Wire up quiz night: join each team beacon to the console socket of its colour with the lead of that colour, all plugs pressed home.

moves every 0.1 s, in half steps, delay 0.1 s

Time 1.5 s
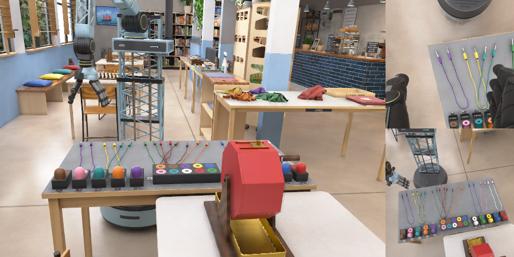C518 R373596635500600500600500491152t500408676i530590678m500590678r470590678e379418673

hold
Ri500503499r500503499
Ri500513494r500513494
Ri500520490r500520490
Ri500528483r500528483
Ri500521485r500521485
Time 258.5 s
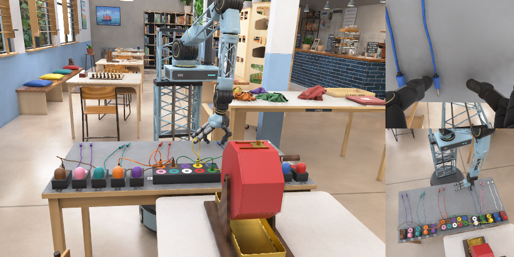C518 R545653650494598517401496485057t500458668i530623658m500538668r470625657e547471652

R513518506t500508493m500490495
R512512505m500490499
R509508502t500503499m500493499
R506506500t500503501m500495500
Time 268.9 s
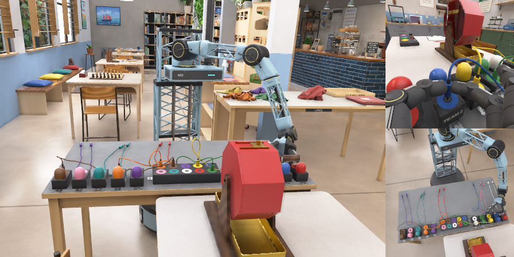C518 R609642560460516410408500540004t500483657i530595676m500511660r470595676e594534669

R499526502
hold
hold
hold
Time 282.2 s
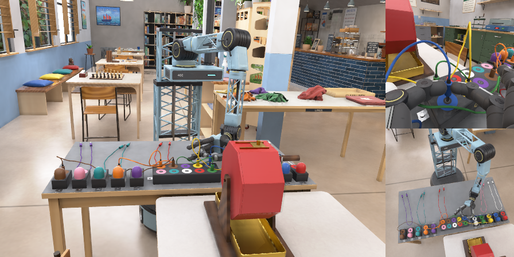C518 R528638557453515413412500548005t500483657i530596675m500511660r470596675e560515642

R500530500t500515492m500476485
R500532503t500517490m500473481
R500528503t500519488m500470478
Rt500521486m500466474
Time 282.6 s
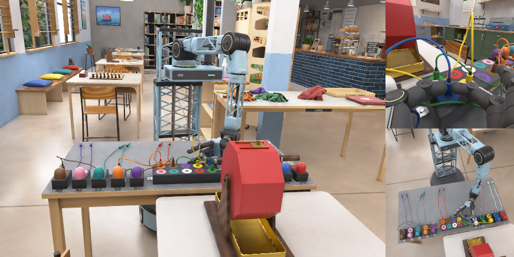C518 R528643557453515413412501548005t500483657i530595676m500512660r470595676e560520641

Rt500523484m500464470
Rt500524484
hold
Rt500523484m500464471
R499508502t500514496i500508497m500475487r500507497
R499502502t500490513i500520489m500505510r500520489
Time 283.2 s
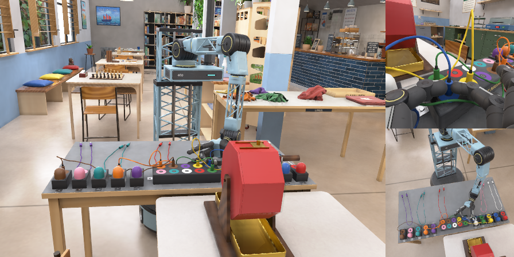C518 R528643557453515413412501548005t500484658i530595676m500512661r470595676e560519641

Rt500469517i500526483m500531516
R498502496t500466515i500521485m500535513r500518488
R495500496t500473507m500533508r500513490
R500492503t500488502m500514502r500509492
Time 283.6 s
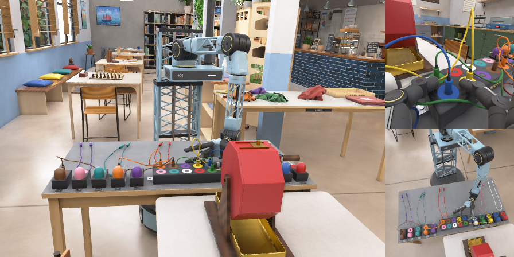C518 R528643557453516413412500548049t500462673i530620661m500535676r470615665e560519641

R508474515t500497499m500504501
R518452528t500501499r500503497
R526432549508500499500
R530426563517500496500e513388537
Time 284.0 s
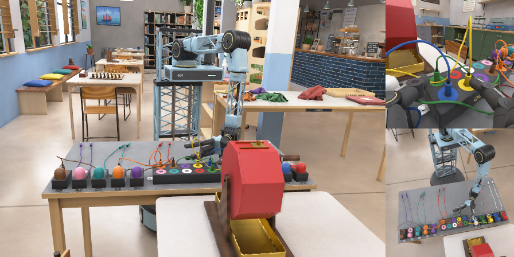C518 R530636561453516413412500548075t500450676i530625657m500548678r470621660e561509644

R527428570525500492500r500505496e512372550
R517436572529498491500
R497452568533494489500r500502498
R473470562533492486500
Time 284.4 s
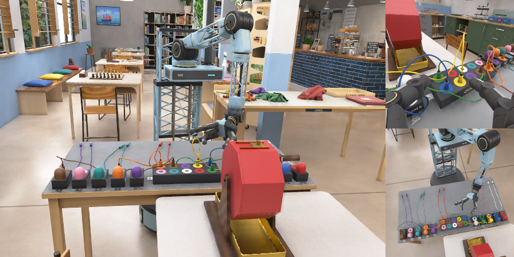C518 R535623575456533416411497545075t500450676i530625657m500548678r470625657e560483653

R462488547530490486500
R466498537525490487500
R467504527522492490500
R462504526520492489500
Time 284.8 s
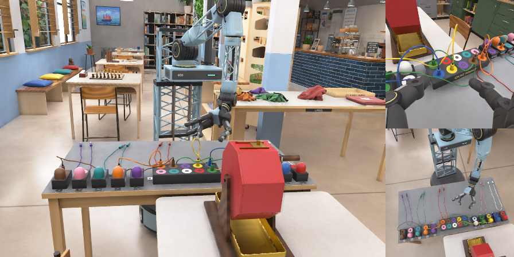C518 R529621584466552422408497538075t500450676i530625657m500548678r470625657e548470653

R453506531526490485500
R442508540531488482500
R435510545533486481500
R434510546533488481500
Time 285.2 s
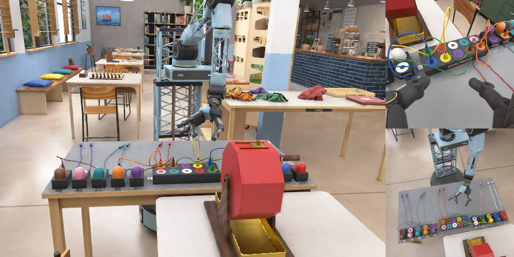C518 R519623592477568430405501532075t500450676i530625657m500548678r470625657e529460652

R442510540530490484500
R454506532525492487500
R460506529522494490500
R454508532523494488500
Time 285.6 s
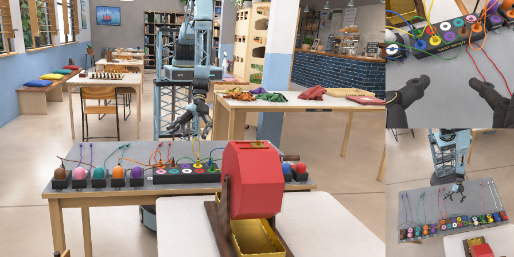C518 R509625600490581443404506526075t500450676i530625657m500548678r470625657e510453653

R442510540527494487500
R428512547532494488500e399480513
R427512548533496489500e415484514
R436512547531496492500e423490513
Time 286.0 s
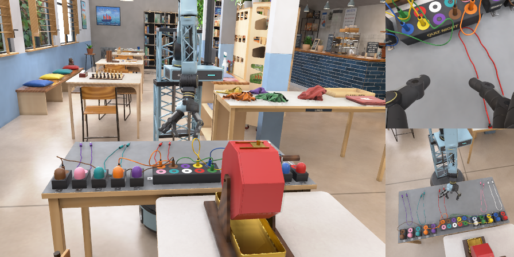C518 R497627609498591459403509524075t500450676i530625657m500548678r470625657e492450655

R442510540526498494500e433496511
R449510535524498497500e447500507
R447510537524498500500
R434514549530498502500
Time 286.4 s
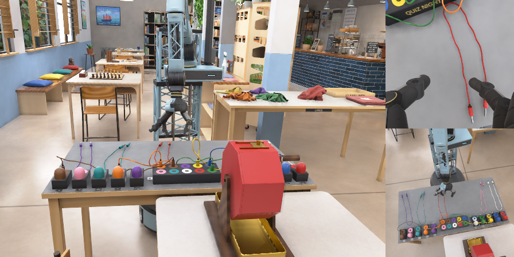C518 R486629617502597475403508524075t500450676i530625657m500548678r470625657e480449657

R418518559537496506500
R415518559542494507500
R419520557540494508500
R424526558538496511500
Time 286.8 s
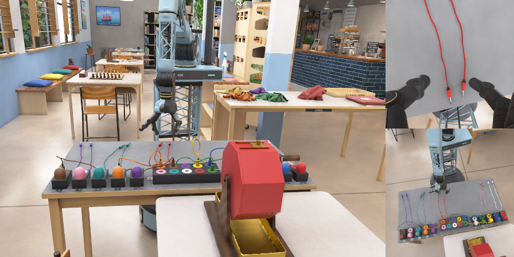C518 R470633630500600500402500522075t500450676i530625657m500548678r470625657e476452655

R440534554531496510500
R463542542518496507500
R484538528507498504500
R494522516
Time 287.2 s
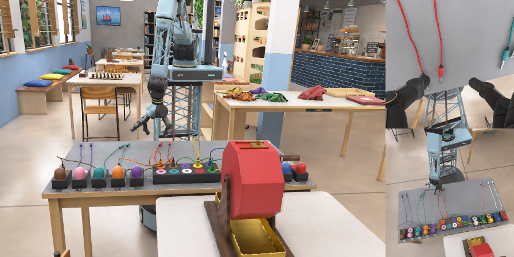C518 R460639639496598517402492518075t500450676i530625657m500548678r470625657e477458650

hold
hold
hold
hold
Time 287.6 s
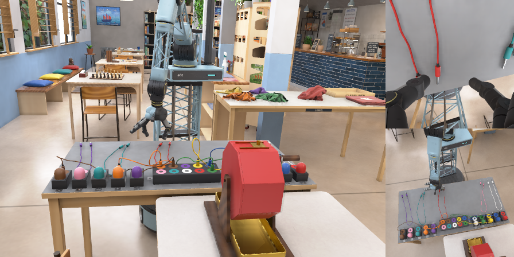C518 R460642641495598518402491518075t500450676i530625657m500548678r470625657e478461648

R498520499500502500500
R497538497500504500500
R498546499500506500500
R499540502500506500500
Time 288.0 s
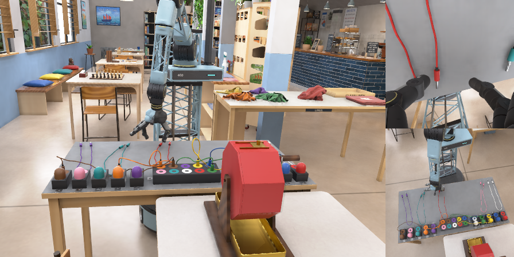C518 R459647641495598518402491520075t500450676i530625657m500548678r470625657e477464646

R495526503500504500500
R489516504
R482506503e480504501
R482502506e479502503
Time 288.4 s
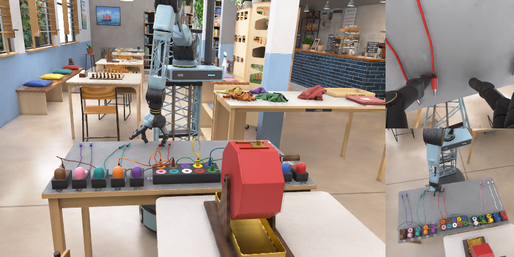C518 R458652641496598519403492522075t500449676i530625657m500548678r470625657e475470643

R486502504t500501500e489502501
Re500502500
Rt500502500
hold
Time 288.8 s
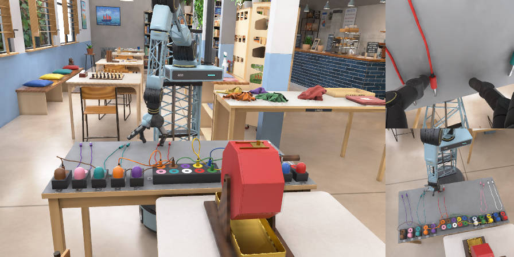C518 R456652642496598518403492523075t500449676i530625657m500548678r470625657e472470644

hold
R508500499500500497500t500504498m500497497
R517502499500500494500t500507493m500493492
R520510499498500493500t500510488m500491487
R518518500497500492500t500510484m500490485
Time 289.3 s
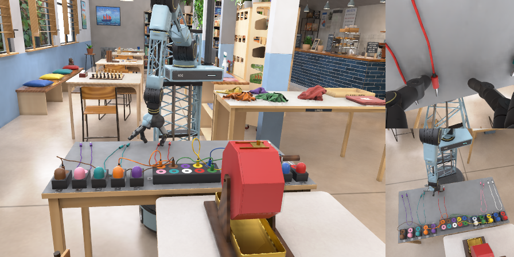C518 R458652642499598518403495523064t500455672i530625657m500542672r470625657e469470644

R516522500498500493500t500510488m500490490
R513518500t500508493m500490495
R513514498m500490499
R510508498t500503500m500495500
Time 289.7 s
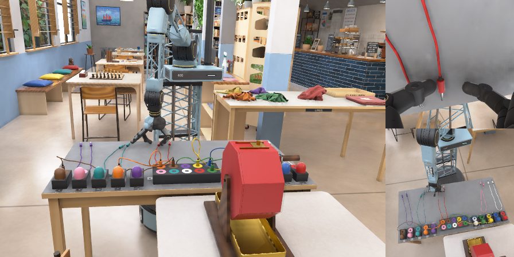C518 R461656642502599517403498523039t500467658i530625657m500529660r470625657e466473643

R507506498t500503501m500495500
R506504500t500505502m500495500
R508502499t500506501m500496500
R507500498
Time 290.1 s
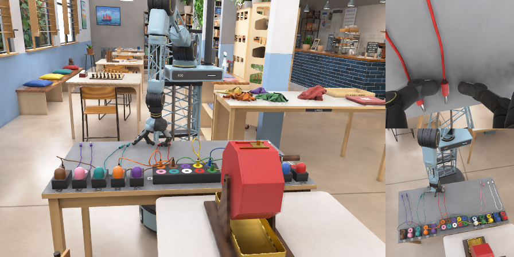C518 R463657641502599517403498523028t500471658i530625657m500522660r470625657e467474642

R504500498t500504500
Rt500500499m500497499
Rt500505497i500497502m500489495r500495504
Rt500501500i500500499m500501500r500499500
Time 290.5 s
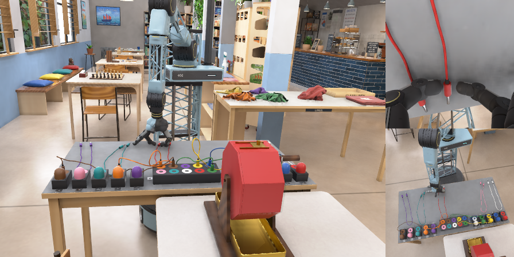C518 R463657641502599517403498523022t500475658i530625657m500521660r470625657e468474642

Rt500501501i500501499r500501499
Rt500500501m500506503
R502500501m500502501
hold
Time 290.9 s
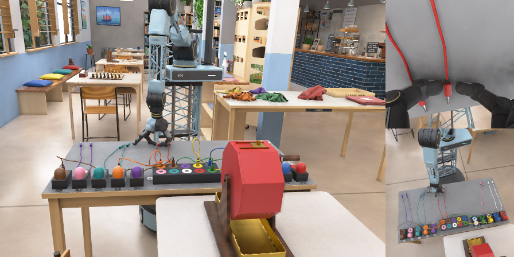C518 R463657641502599517403498523021t500476658i530625657m500521660r470625657e468474642

hold
hold
R503502500500496500500t500504500m500497500
R503504500500494500500t500506500m500495500
R503506500500492500500m500495500
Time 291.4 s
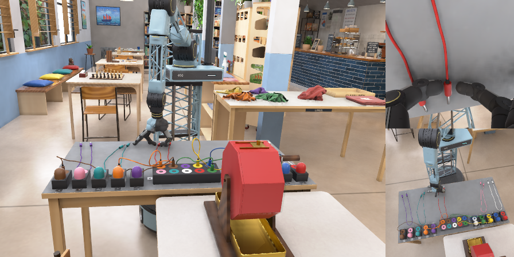C518 R464657641502599517402498522020t500477658i530625657m500520660r470625657e468474642

R500506500500492500500m500495500
Rt500502501m500495501
Rt500498500m500500501
Rt500499500i500498502m500498499r500498502
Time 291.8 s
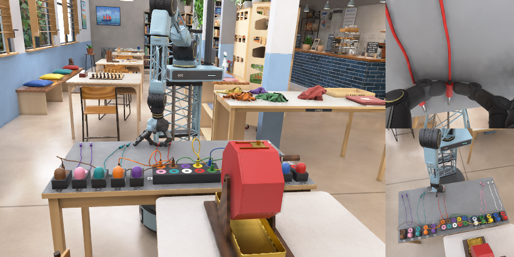C518 R464658641501599517401498517010t500482657i530625657m500515660r470625657e469475641

Rt500501498i500493506m500495497r500493506
Rt500503499r500493506
R502502501i500492507r500492506
R502498501t500504499m500494498r500492506
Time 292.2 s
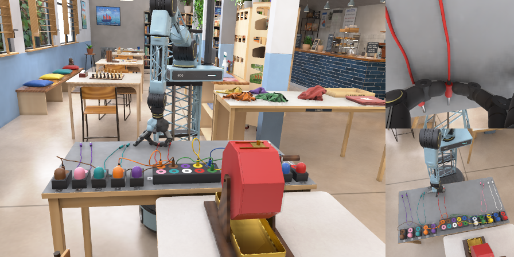C518 R464658641501599517401498517009t500482656i530623658m500514659r470619662e470475641

R500490500r500492506
R500480500t500504499i500490508r500492505
R500472500i500490508r500492505
R499466502t500505498i500492506m500493497r500492505
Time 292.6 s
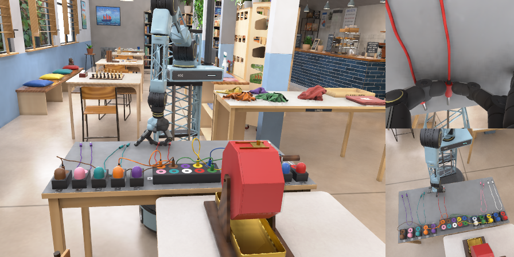C518 R464656641501599517401498517008t500482657i530617664m500513659r470610668e470473642

R499466502r500492505
R500478500r500492504
hold
Ri500499501r500496502
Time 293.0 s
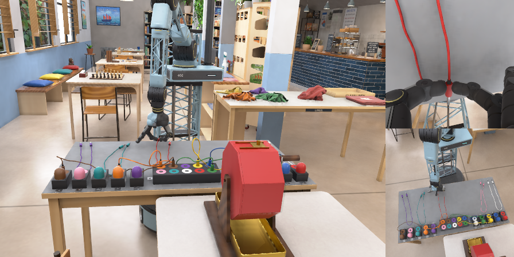C518 R464650641501599517401498517007t500483657i530609670m500513659r470600674e470467645

Rr500496502
hold
R515492497499500502500t500506497m500490495r500498500
R542478488492500503500t500507497
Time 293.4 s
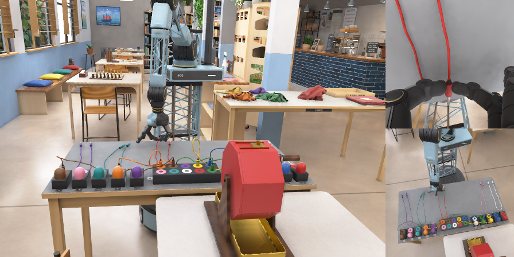C518 R464650641501599517401498517007t500483657i530608671m500513659r470595676e471467645

R568464482488502505500m500489495
R586456479484502507500
R595456476480502501500
R599458474477502496500
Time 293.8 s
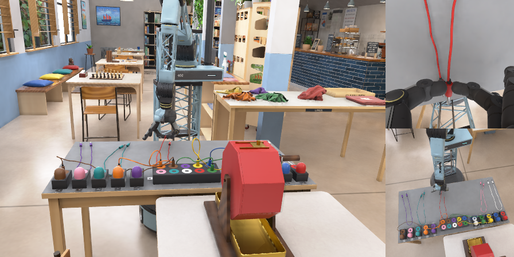C518 R478643637498600508402496518006t500483657i530608671m500513660r470594676e488458649

R596462474474502488500
R596468474470500480500
R596472474470500474500e425486517
R597472473468500473500e428498510
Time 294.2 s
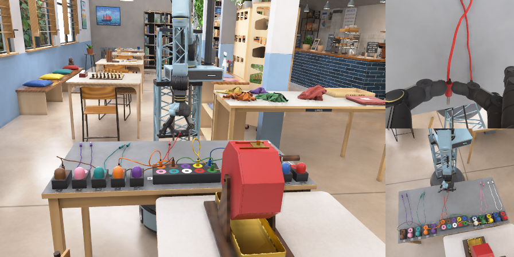C518 R498635631506599489402508519006t500483657i530608671m500513660r470594676e485452654

R606472472469500478500
R610472473469500484500
R600474473474500491500
R579480478480500496500
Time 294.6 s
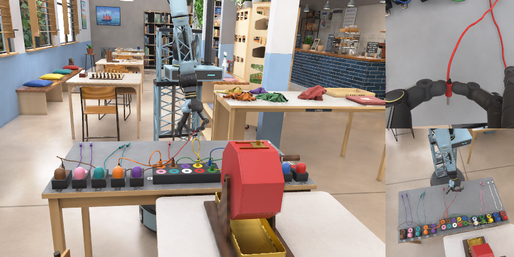C518 R519629624518593468404524515006t500483657i530608671m500513660r470594676e487452654

R564484481483502501500
R560486483485504505500
R571482482485504508500e600494512
R588478478481506510500e603496515
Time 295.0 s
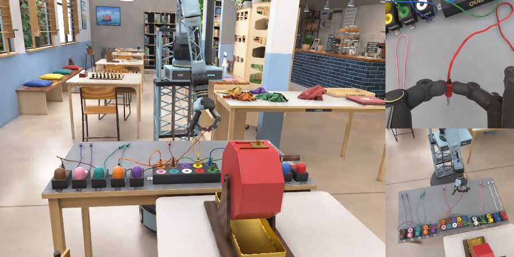C518 R533626620516589458404524514006t500483657i530608670m500513660r470594676e503451655

R599474474478508513500e600504512
R600476475477510517500e587512506
R589478479480510517500e572518502
R566486485484508513500
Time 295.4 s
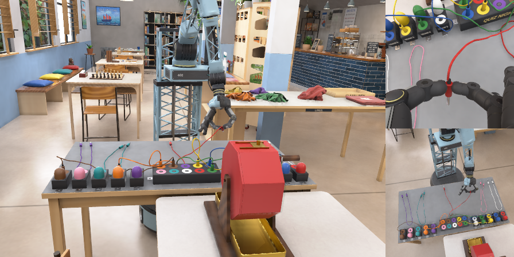C518 R552621614505584445403516517006t500483657i530608670m500513660r470594676e521452656

R558486484485506511500e560514507
R568484482481508513500t500504498i500499500m500494497r500499501e575520511
R586480476477512517500m500493496r500500501e598526518
R602476474473514519500t500505498i500498501m500492496
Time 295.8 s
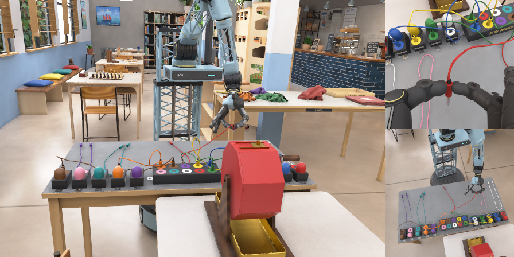C518 R565618610494577436403510521007t500483657i530606671m500513660r470594676e536456658

R604476474473514519500t500506497i500495503m500490495
R586480479477514517500t500507497i500494503m500489494
R567484481480512514500i500496502
R559486480482510511500i500497501m500488494
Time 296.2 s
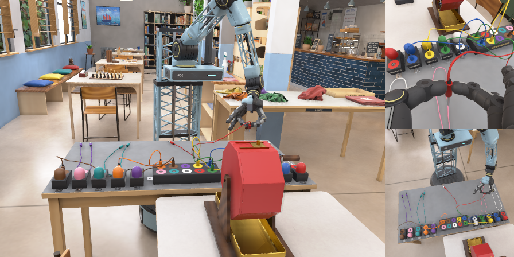C518 R582613606480565427404502528006t500483657i530602673m500513660r470595677e552462662

R565486477482508511500i500497501
R582486463478510513500t500506497i500496501m500490495
R594486449474510512500t500507496i500496502m500489494
R597486433472508511500i500497501
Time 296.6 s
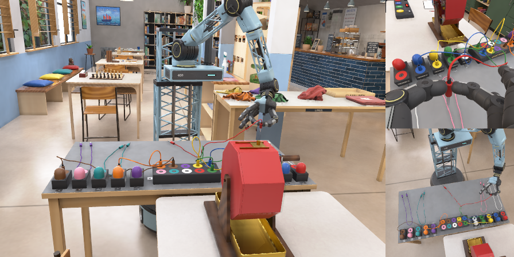C518 R595610600469554422406497535006t500483658i530597675m500513660r470595677e565470664

R589488421475504508500
R581492414479502506500
R578498412480498504500
R573512415479498503500
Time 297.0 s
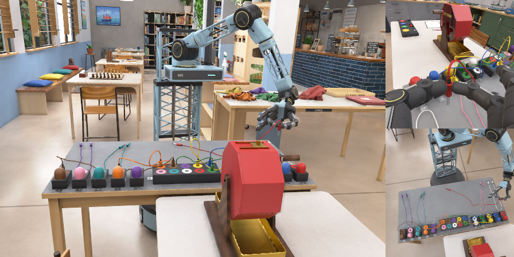C518 R613608585461539416409497541006t500483658i530594676m500513660r470595677e578486665

R563528420479498503500
R545552436482496503500
R529570454483496501500
R513582469485496503500
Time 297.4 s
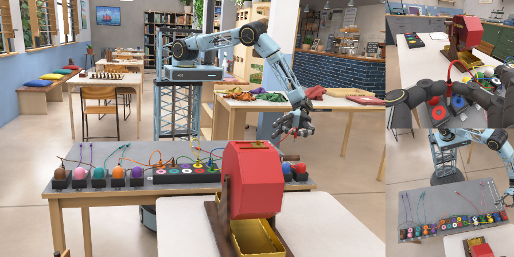C518 R626613569460527412409499541006t500483658i530594676m500513660r470595677e586507664

R507582480487496502500
R502574486489496501500
R498560487
R498536493496498499500
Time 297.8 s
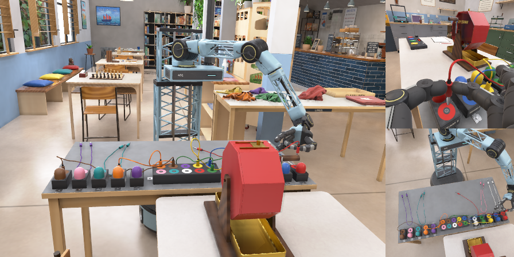C518 R628630564460517410409502540006t500483658i530594676m500513660r470595677e590532665

R500514497
hold
R498500499
hold
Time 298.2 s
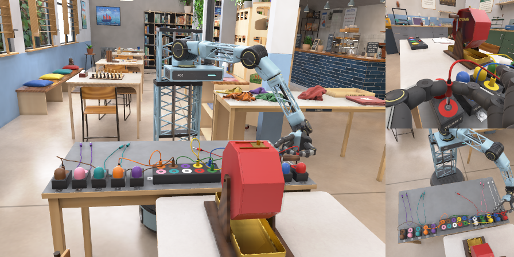C518 R628633563461516409408502540006t500483658i530594676m500513660r470595677e590534665

hold
hold
R498498499
hold
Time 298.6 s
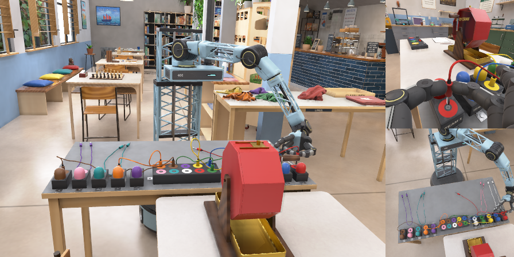C518 R628633563461517409408502540006t500483658i530594676m500513660r470595677e590534665

hold
hold
R500510497500500503500t500513492i500504498m500480487r500504498
R500520497499500504500t500520487i500505498m500469477r500505497
R500526497499500504500t500523484i500503499m500465472r500503498
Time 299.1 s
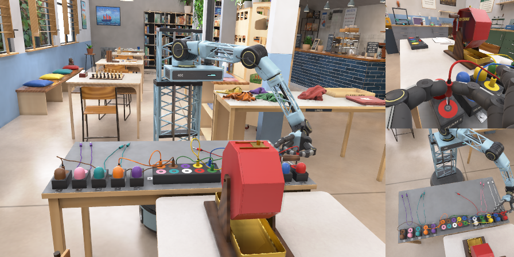C518 R628634562461516409408501540005t500484657i530596675m500512660r470596676e590537665

R500524500t500522485i500499501m500467474r500498500
R500524500t500519488i500493503m500470479r500493503
R499528502t500515490i500491504m500475483r500491504
R500526500t500513492m500478486
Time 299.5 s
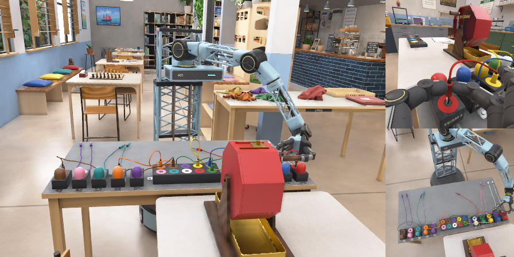C518 R628639562460515409408500540005t500485657i530594676m500512660r470594676e590542666

R499530502t500515491i500498501m500475484r500498501
R500532500t500518489i500502499m500472480r500502499
R498534499t500520487m500469477r500504499
R497526500t500522485i500503499m500466473r500504499
